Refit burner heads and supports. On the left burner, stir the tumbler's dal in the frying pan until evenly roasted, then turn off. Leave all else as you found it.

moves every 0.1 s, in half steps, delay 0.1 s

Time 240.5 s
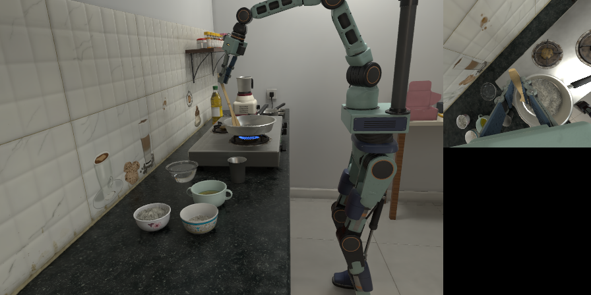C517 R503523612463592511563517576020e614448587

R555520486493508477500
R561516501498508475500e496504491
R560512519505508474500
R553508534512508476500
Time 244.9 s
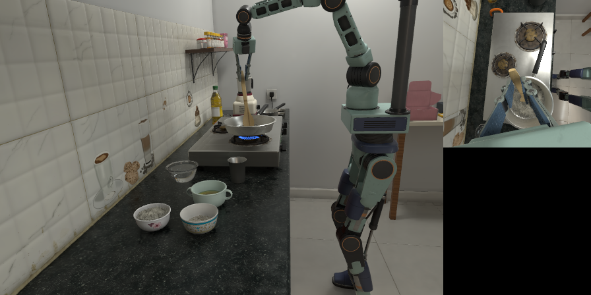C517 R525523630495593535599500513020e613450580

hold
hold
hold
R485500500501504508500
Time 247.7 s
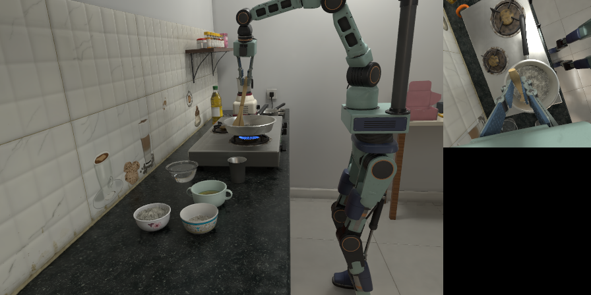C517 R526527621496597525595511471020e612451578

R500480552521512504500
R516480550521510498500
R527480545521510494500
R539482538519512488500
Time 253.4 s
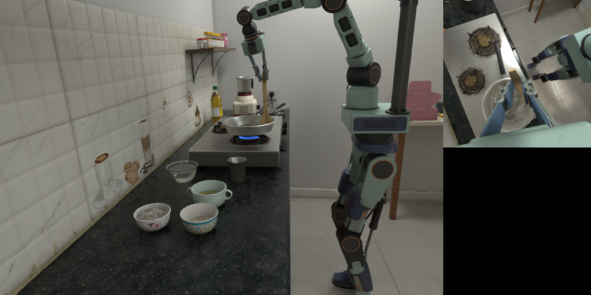C517 R548523623527593527592484465020e612451577

R487484553520488502500
R477486548520488507500
R465490542519488510500
R456494535516488513500e496506491
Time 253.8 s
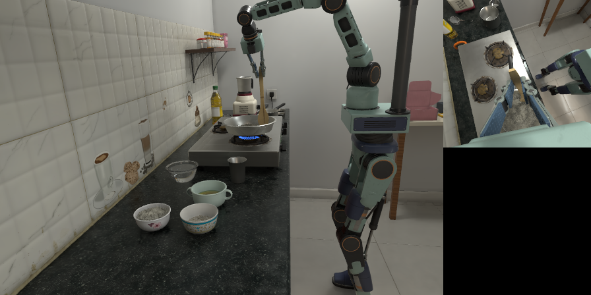C517 R545520635522588542595490470020e612452576

R450496525509488518500e499502492
R445498514505488522500
R444504501500490522500
R446508490496490521500
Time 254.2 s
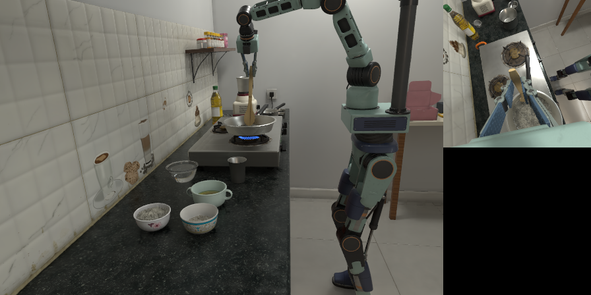C517 R534520639507587549597505478020e611452575

R448510478490488519500
R456512471487488516500
R467516462483488511500
R477518455479488506500
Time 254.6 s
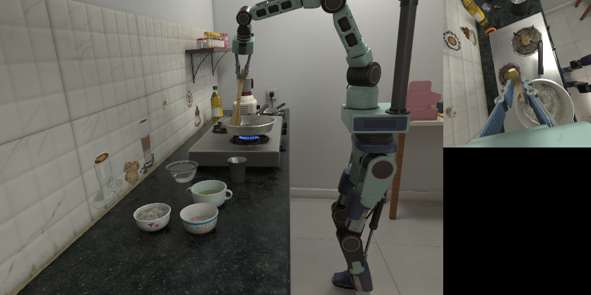C517 R523522634492590542598516485020e612452577

R493516451478488500500
R509514453480488493500
R527512461483490485500
R540506475490490480500
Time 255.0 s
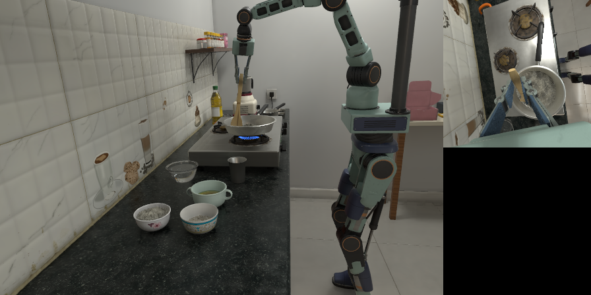C517 R523526624491596528599512492020e613450580

R545500493497490477500e497502499
R544496508502490478500e496504495
R534490525510490481500
R523484540515490485500
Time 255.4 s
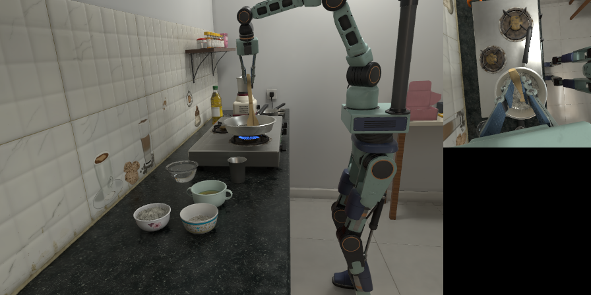C517 R532525623504596526600496499020e613450580

R502482547519490494500
R482482546521490504500
R463486530514490514500
R453494511505488517500
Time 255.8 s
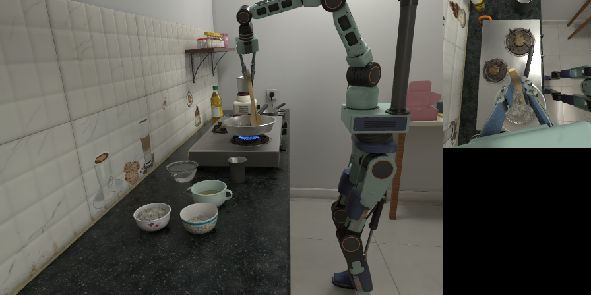C517 R531522633503592540600494506020e613450580

R467504488496490510500
R486510471488490503500
R497508477
R501502491496498500500
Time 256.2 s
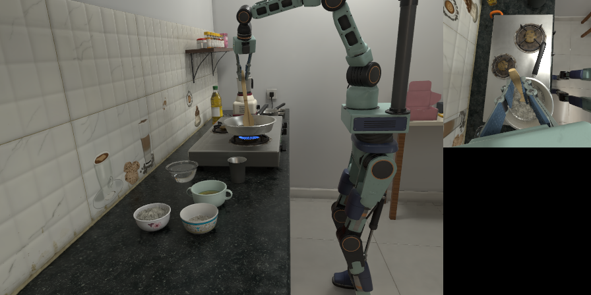C517 R526523630495593536599500513020e613450581

hold
hold
hold
hold
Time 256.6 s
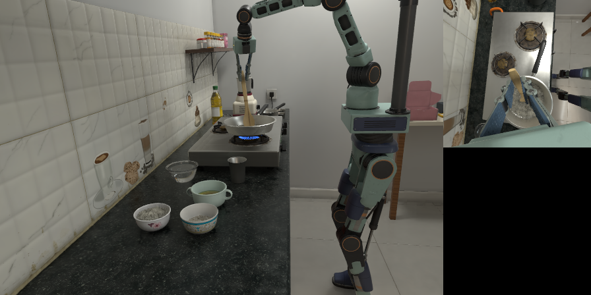C517 R526523629495594535599500514020e613450581

hold
hold
R495494519509496501500
R492488538518492501500
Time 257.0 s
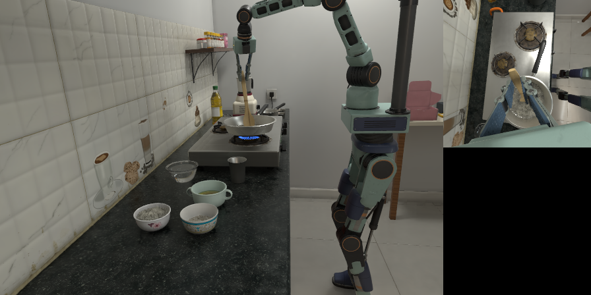C517 R526523630495593536599500514020e613450581

R505490534517490493500
R527496517510490483500
R535506496501490480500e500502494
R537514479492492480500
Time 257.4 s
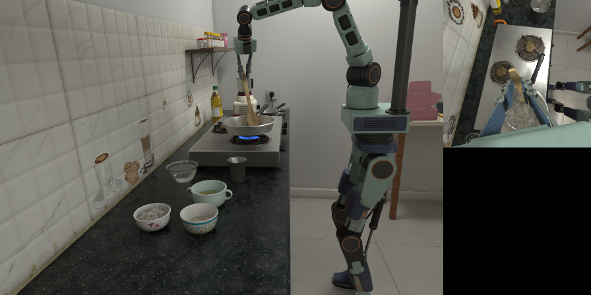C517 R528521635498590544597492521020e613450581

R529518464482492483500
R516520455478492489500
R500522448475494497500
R482520445476494505500
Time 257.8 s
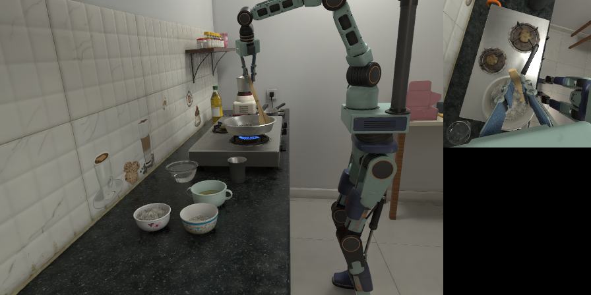C517 R533525627505594533595485528020e614449581

R464516448477492514500
R452510457482492518500
R443502471488492522500
R437496485494492526500
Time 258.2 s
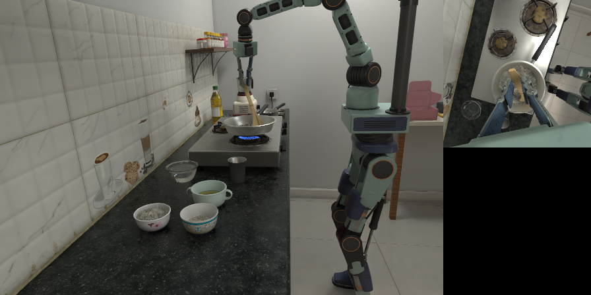C517 R525528617494598518594499535020e614449583

R435490501500492526500
R440484516508492525500e500502496
R448480530514492523500e501502491
R461478537518494518500
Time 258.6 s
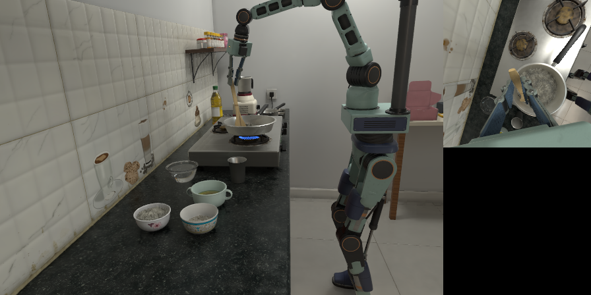C517 R512526618475595519590515541020e613449584

R472476544522492512500
R484480545524492505500
R496482547523492499500
R505486543524492495500
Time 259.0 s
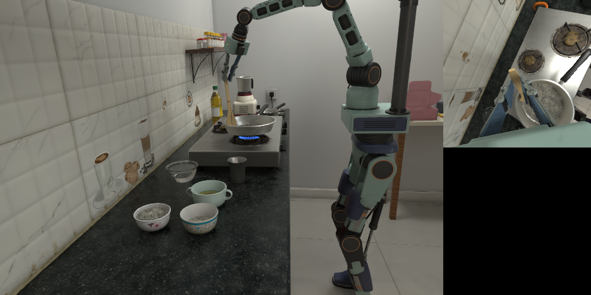C517 R506521627467589532586514548020e614449583

R517490536521492489500
R526496531517494484500
R534500521511494480500
R539504510508492477500
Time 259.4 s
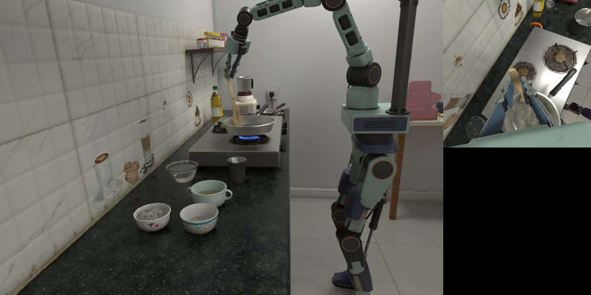C517 R511519635473586543584499554020e613450582

R542510498502492478500
R542514487495492478500
R540518477489492479500
R535520464485492478500
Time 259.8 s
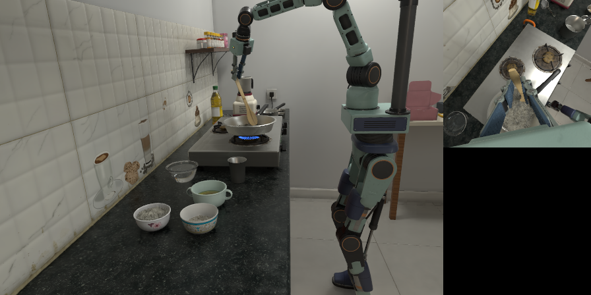C517 R519522634485589542579486560020e614449582

R524522453481494484500
R515522446477494490500e497500503
R501518444475492497500
R485512441476492504500
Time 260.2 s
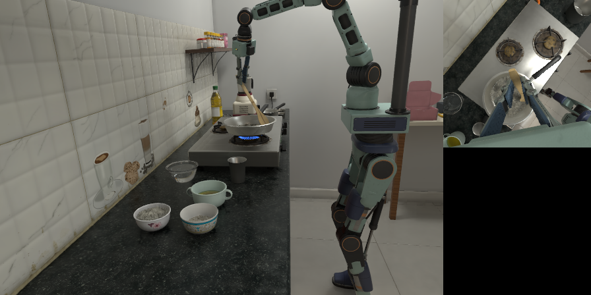C517 R524526624492596527574487566020e614449584

R466504449479492513500
R450496462484492519500
R442488479490492523500
R440482496500492526500
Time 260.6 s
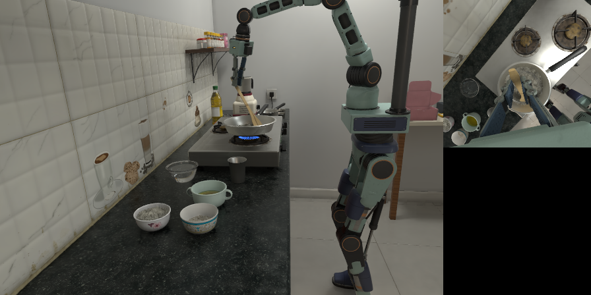C517 R516527614481597514570504571020e614448586

R445478514508492525500
R455478527515492520500
R467480535519492514500
R484484539522490506500
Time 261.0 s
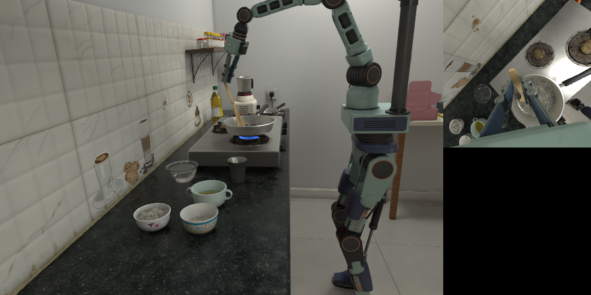C517 R505522617465592518565510576020e615448587

R506492536520490496500e500502489
R523500530517492489500
R533508508508492482500
R533512486497490482500
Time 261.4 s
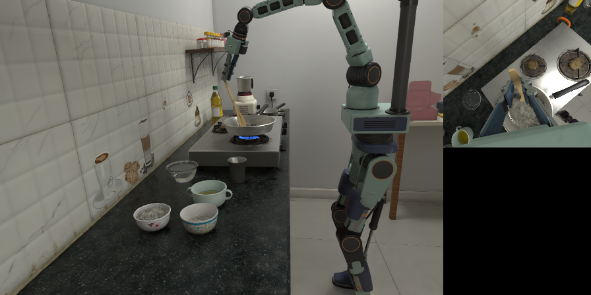C517 R507521624467590528559497581020e615448585

R510508472490490491500
R488504466488492503500
R484500476492496506500
hold
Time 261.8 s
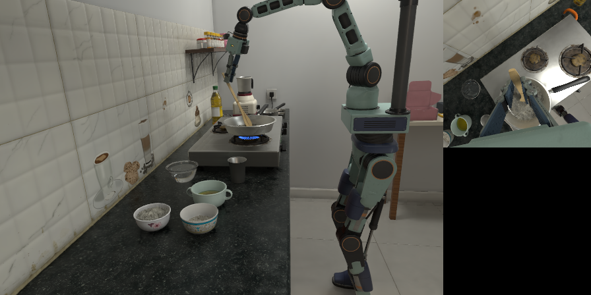C517 R508523618469593520554499584020e615448586

hold
hold
hold
hold
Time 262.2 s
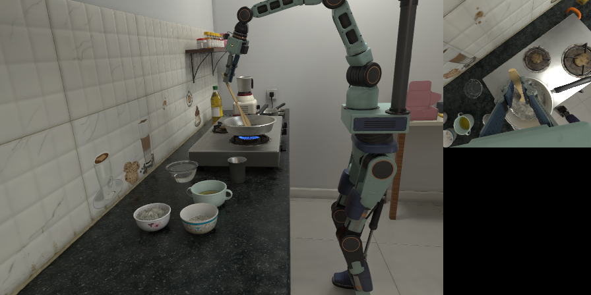C517 R508523618469593519554500584020e615448587

hold
R521510494494504490500
R542516491492508481500
R546514512501508480500
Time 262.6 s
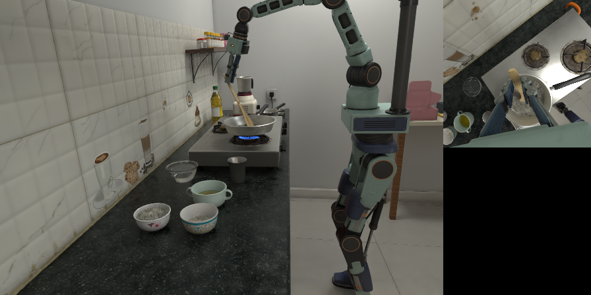C517 R511524617473595518555500583020e615448587

R538506534513508484500
R519496551520510492500
R499488555522510502500
R480482547520508511500
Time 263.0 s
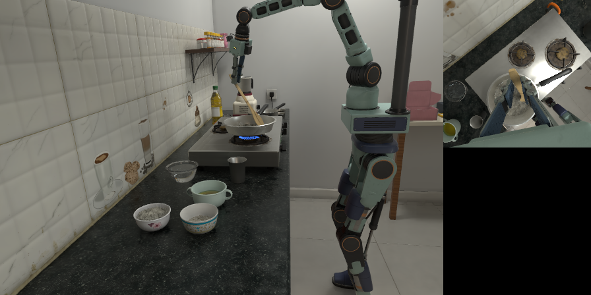C517 R517524625483594528560487579020e614449586

R468480539516508517500e498502486
R462482524508508520500e499502487
R458484509503508523500e501502493
R460490497496508523500e503500497
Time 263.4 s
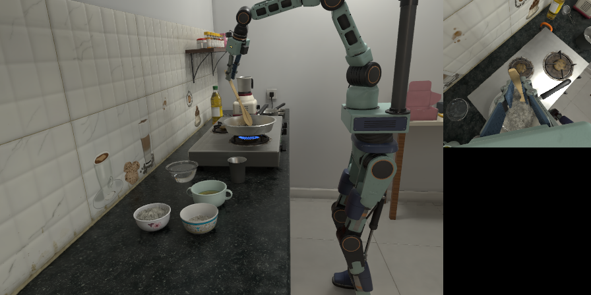C517 R510521632473589538567489573020e613449584

R462494485492506523500
R470498474486506519500
R479502465481508512500
R490508461477508507500
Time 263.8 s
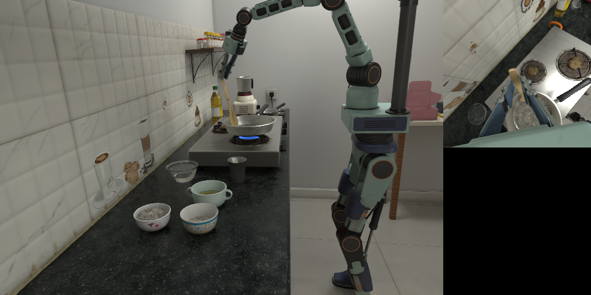C517 R502519628462587533571505570020e613449584

R500514457476508504500
R512516456477508496500
R524518458477506492500
R534520462479506487500
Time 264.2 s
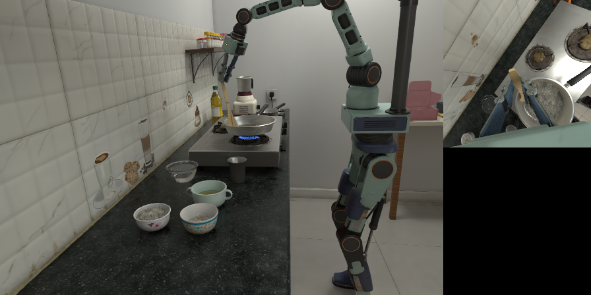C517 R503522619463591520576516563020e614449585

R546522470484508481500
R555520482490508476500
R560518493496508474500
R562512509502508473500e496504491
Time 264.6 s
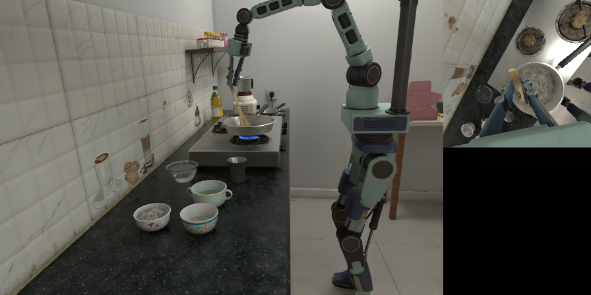C517 R514527613478597512581511557020e614448586

R559506523507506475500e495506489
R552498537515506479500
R541492548521508483500
R525484557524508490500
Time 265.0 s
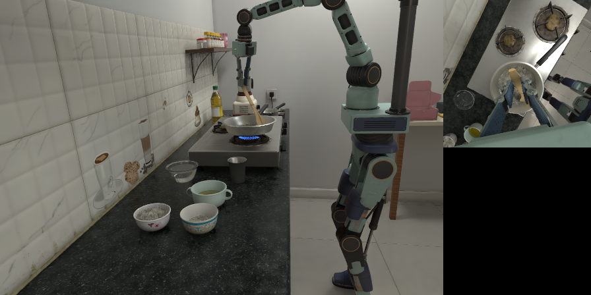C517 R526528619495598520584494553020e614449585

R512480560524508496500
R497478557525508503500
R486478551523508508500
R474480543519508514500
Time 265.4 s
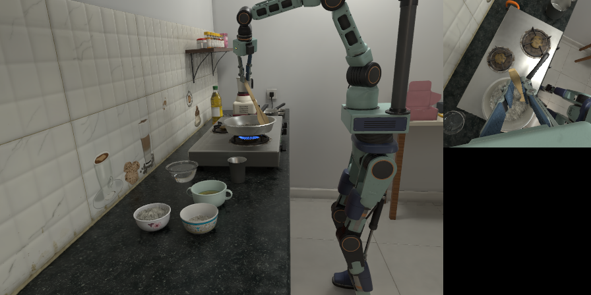C517 R527523632498593538587484546020e613450583

R469482534516508519500
R463486521511508521500
R462490507505506522500e500502489
R460496493496508521500
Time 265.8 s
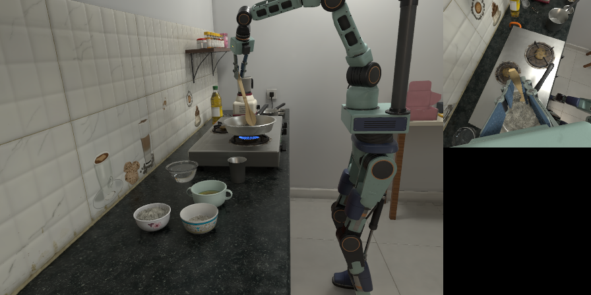C517 R520520638488588547592492539020e613450582

R468500479489508520500
R478506468483508516500
R490512459479508511500
R503516455477508503500
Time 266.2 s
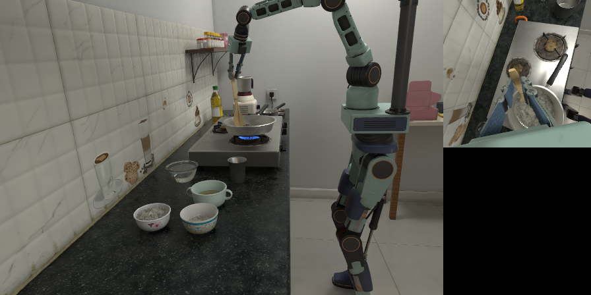C517 R514521633479589539594508533020e613450581

R516518455479508496500
R533518460480508489500
R546516470484508483500
R555508492495508478500
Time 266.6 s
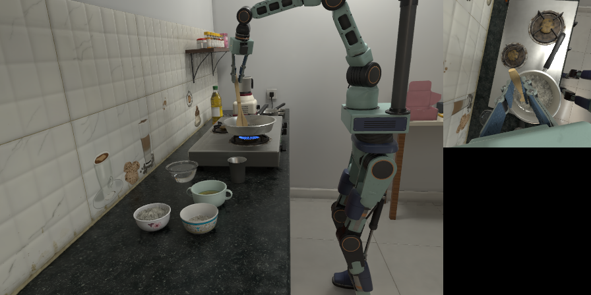C517 R519524624485595527596508526020e614449583

R556500516505510476500
R538488534514510486500e492506486
R514482544518510497500
R492488527513510505500
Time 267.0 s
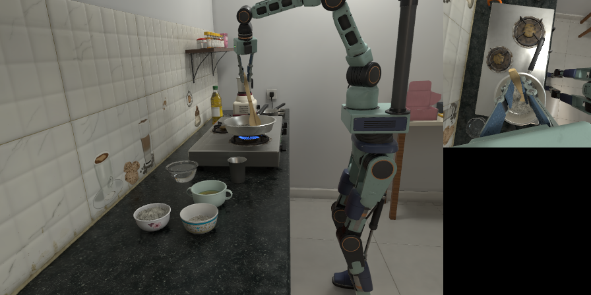C517 R528524628499595532598495519020e613450582

R479496506505508511500
R481500497499504509500
R492500497498502505500
hold
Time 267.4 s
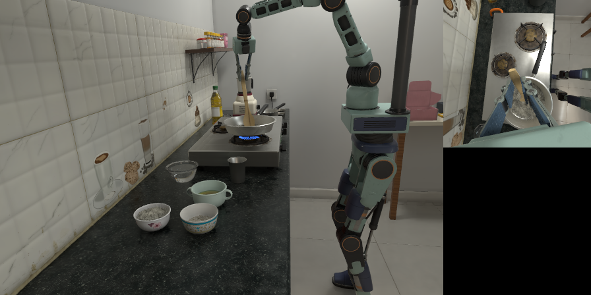C517 R525523630495593535599500514020e613450581

hold
hold
hold
hold
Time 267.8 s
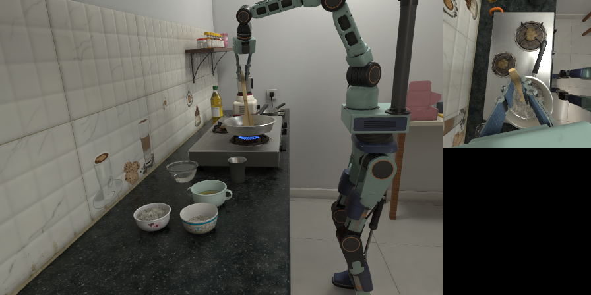C517 R525523630495594535599501514020e613450581

hold
hold
R523500504503504492500
R545500503504508483500
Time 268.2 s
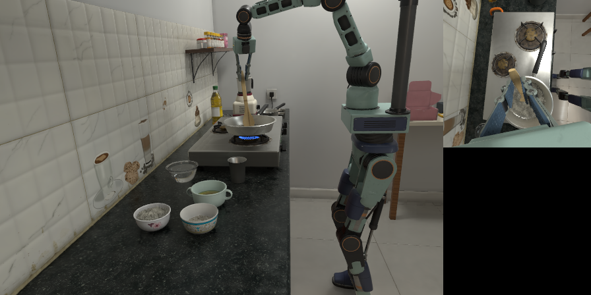C517 R526523630495594535599500513020e613450581

R546508486495510483500
R534516467486510486500
R513522453481510497500
R493520451481512506500
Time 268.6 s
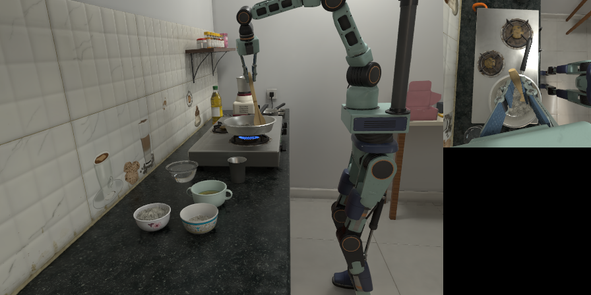C517 R534525626507595530599490507020e613450581

R475516460482512514500
R461512473486512519500
R456504492496512521500
R454496510505512522500e500504489
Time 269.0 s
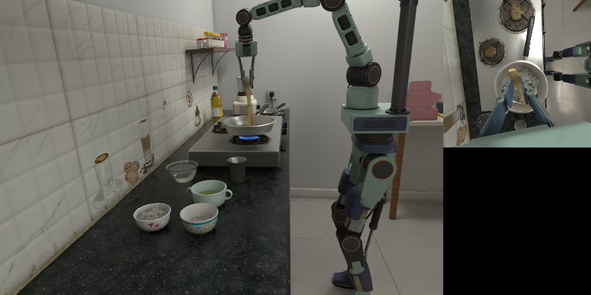C517 R528528618499598519600501498020e613450582

R461490527510510520500
R468486539516510517500
R482482546520510511500
R497482551522512506500
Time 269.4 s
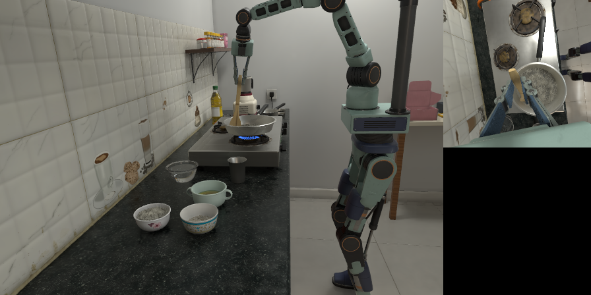C517 R520526625488595528598515491020e612451580

R510482550522512500500
R522482549522512495500
R533482543520512490500
R542484535515510485500
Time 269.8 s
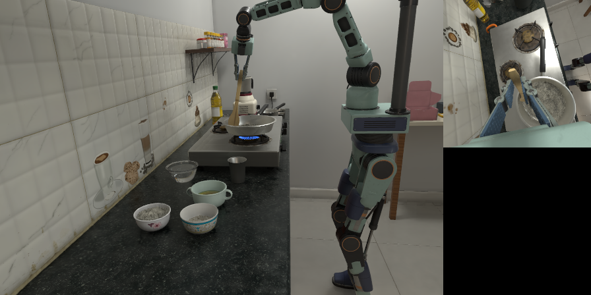C517 R523522635492590544598516485020e612452578

R549488525512510482500e494506485
R555492514507512480500e494506485
R556494501502512480500
R555498491498512479500
